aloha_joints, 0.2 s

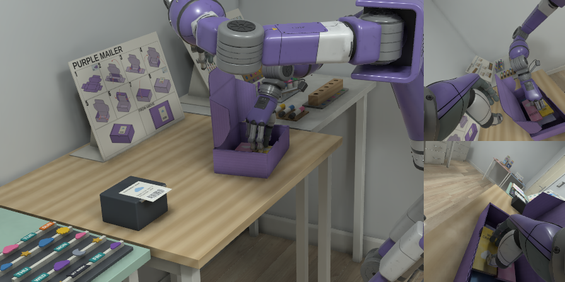R joints 79 49 -81 115 67 -46 -17, 408 -55 824, 7 -1 -100, 20 98 1, 27, tips 15 26 124, 24 69 126, 6 67 125, -10 40 66. L joints 118 42 -80 91 118 -65 -36, 519 59 1092, 0 -12 -99, -13 98 -12, 27, tips 15 -26 124, 23 -68 125, 6 -68 125, -10 -40 66. Torso joints 436. Base. Camera -145 1705 1548, 35 -87 -36, -93 -35 -5
[2.056, 0.735, -1.400, 1.584, 2.051, -1.141, -0.633, 0.28, 0.015, -0.026, 0.124, 0.023, -0.068, 0.125, 0.006, -0.068, 0.125, -0.010, -0.040, 0.066, 1.378, 0.852, -1.412, 2.000, 1.169, -0.797, -0.292, 0.28, 0.015, 0.026, 0.124, 0.024, 0.069, 0.126, 0.006, 0.067, 0.125, -0.010, 0.040, 0.066, 0.436, 0.000, 0.000, 0.000]

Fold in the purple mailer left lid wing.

[2.072, 0.615, -1.413, 1.429, 2.102, -1.268, -0.640, 0.42, 0.015, -0.019, 0.124, 0.023, -0.074, 0.125, 0.006, -0.075, 0.125, -0.009, -0.040, 0.066, 1.391, 0.939, -1.388, 2.071, 1.267, -0.794, -0.351, 0.30, 0.014, 0.025, 0.124, 0.024, 0.068, 0.126, 0.006, 0.067, 0.125, -0.010, 0.040, 0.066, 0.436, 0.000, 0.000, 0.000]
